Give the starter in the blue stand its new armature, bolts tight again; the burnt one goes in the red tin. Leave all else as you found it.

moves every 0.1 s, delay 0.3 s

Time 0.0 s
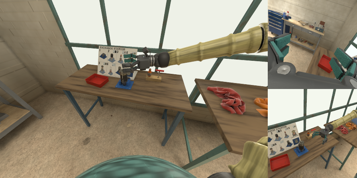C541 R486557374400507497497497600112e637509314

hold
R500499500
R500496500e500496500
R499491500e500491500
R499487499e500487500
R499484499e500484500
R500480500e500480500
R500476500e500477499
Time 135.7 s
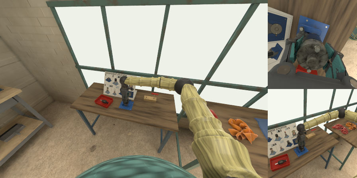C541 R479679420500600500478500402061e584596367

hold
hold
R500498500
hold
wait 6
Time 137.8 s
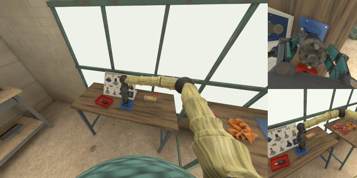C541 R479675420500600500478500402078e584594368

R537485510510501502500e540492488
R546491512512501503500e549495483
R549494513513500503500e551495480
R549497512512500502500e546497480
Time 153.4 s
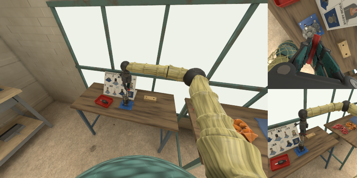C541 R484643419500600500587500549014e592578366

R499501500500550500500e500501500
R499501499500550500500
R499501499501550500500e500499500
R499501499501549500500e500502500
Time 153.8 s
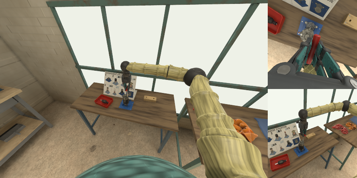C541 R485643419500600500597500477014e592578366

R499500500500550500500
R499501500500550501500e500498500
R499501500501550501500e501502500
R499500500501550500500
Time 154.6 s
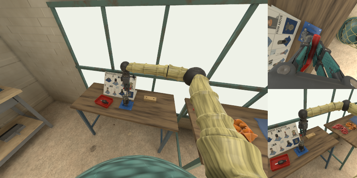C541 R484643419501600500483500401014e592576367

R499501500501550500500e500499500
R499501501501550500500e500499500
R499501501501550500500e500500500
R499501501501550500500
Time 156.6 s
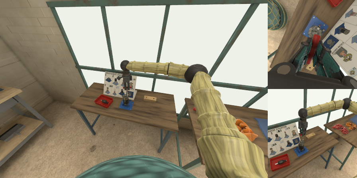C541 R484641419500600500486500599014e592572366

R499499499500448500500
R499499499500448500500e501503500
R499500500500448500500
R500501500500449500500e501504500
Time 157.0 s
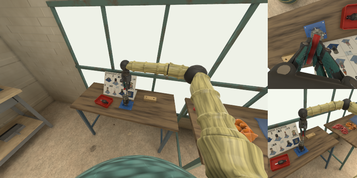C541 R484640419500600500423500564014e592573366

R500500499500448500500e501505500
R500500499500448500500e500502500
R500499499500449499500e500502500
R500499499500449499500
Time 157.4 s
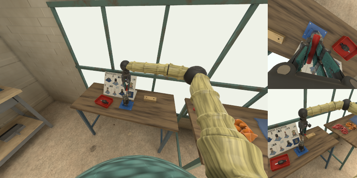C541 R484641419500600500400500491014e592574366

R500499499500449500500e501502500
R500500500500448500500
R500500500500448500500e500502500
R500499500500449500500e501505500
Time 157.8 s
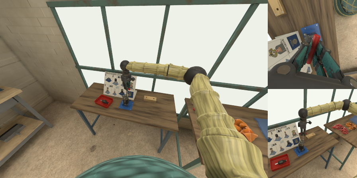C541 R484641419500600500435501424014e592575366

R500500499500448500500
R500499500500448500500e500500500
R500500500500448499500e500505500
R500500500500448500500
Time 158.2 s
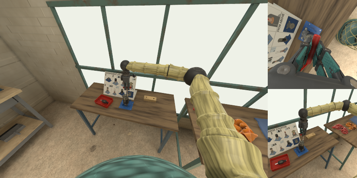C541 R484641418500600500507500400014e593577366

R500499500500449500500e500499500
R500500500500449500500e500502500
R500499500500449500500e500502500
R500499500500448500500e501503500
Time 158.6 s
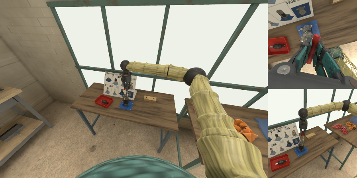C541 R484641419500600500576500435014e593577366

R500500500500448500500
R499500500500449500500e500501500
R499502500500458500500
R500503500500478500500
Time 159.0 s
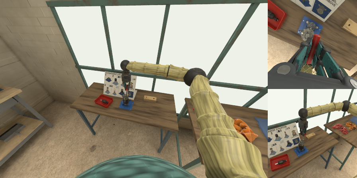C541 R484641419500600500600500506014e593578366

R500503500
R500505499
R499505500
hold
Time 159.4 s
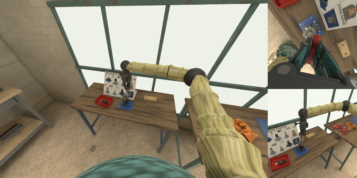C541 R484642419500600500585500552014e593578366

hold
hold
R500500500501521500500e501505500
R500501499500542500500
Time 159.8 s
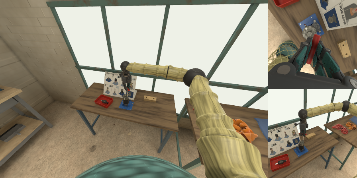C541 R484643419500600500585500552014e592578366

R500501500500549500500e500500500
R500500500500550500500
R499501500500550500500e500501500
R499501499500550500500
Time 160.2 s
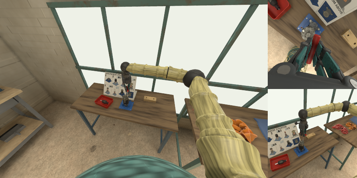C541 R484644419500600500599500515014e592580366

R499501499501550500500e500499500
R499500499501550500500e500501500
R499500500500550501500e500501500
R499500500500550501500e500499500
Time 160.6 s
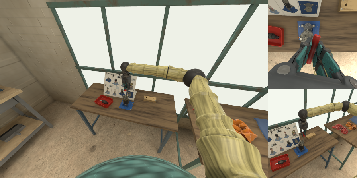C541 R484644419500600500582500443014e592579367

R499500500501550500500e500500500
R499500500501550500500
R499500500500550501500e501501500
R499500500501550501500
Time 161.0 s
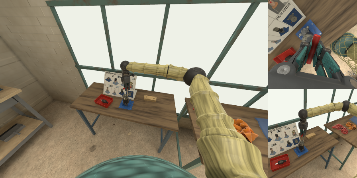C541 R484642418501600500521500402014e592577366

R499501500501550501500e500499500
R498501500501550500500e500503500
R498500501501550500500
R499501501500550501500e500497500
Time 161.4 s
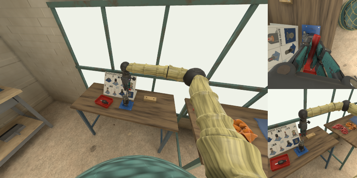C541 R484644418500600500448500415014e592577366

R499501501501550501500e500500500
R499501500501550500500e500500500
R499501501501550500500e500499500
R499501501501550500500e500499500
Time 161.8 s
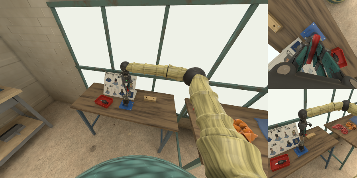C541 R484643419501600499404500473014e592576367

R500501501501550501500e501500500
R500501501501550501500e501499500
R500501501501550500500e500498500
R500501501501550500500e500497500
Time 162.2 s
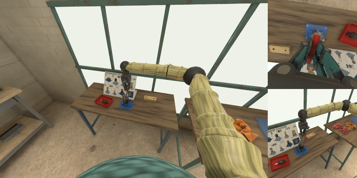C541 R484643419501600499411501546014e591576367

R500501501501550500500e500497500
R500501501501550500500e500498500
R500499500501539500500
R500495500501517500500
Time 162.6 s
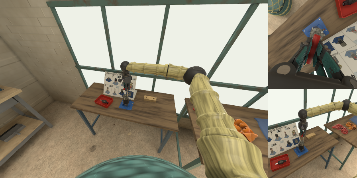C541 R484643419500600499467501594014e592575367

R499492500501494500500e500498500
R499493500501476500500e500500500
R500497500500464500500e500501500
R500499500500455500500e501503500
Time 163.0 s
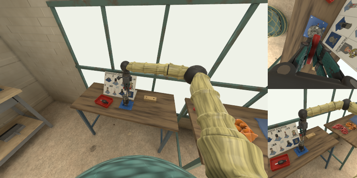C541 R484642419500600500508500600014e592573366

R499499500500450500500e501504500
R499500499500448500500
R499500499500448499500e500503500
R499499499500449499500
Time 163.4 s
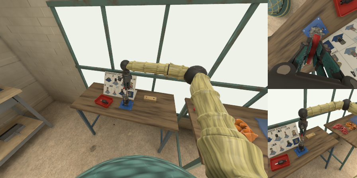C541 R484641419500600500453500588014e592574366

R500500499500449500500e500502500
R500500500500449500500e501504500
R500500499500448500500e501505500
R500499500500448500500e500500500
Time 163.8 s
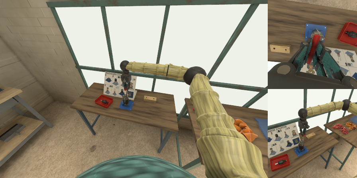C541 R484641419500600500405500530014e592575366

R500500499500448499500e500503500
R500498499500449499500
R500499499500448500500e500499500
R500500499500448500500e501505500
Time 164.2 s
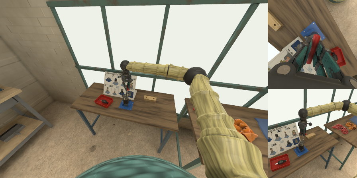C541 R484641419500600500411500454014e592576366

R500500500500449500500
R500499500500449500500e500499500
R500501499500448500500e500502500
R500499500500448500500e501504500
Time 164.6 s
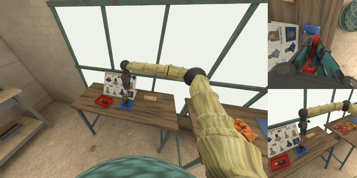C541 R484641418500600500469500405014e592577366

R500498501500449500500
R500500500500449500500e500500500
R500502499500448500500e501506500
R500500500500448500500
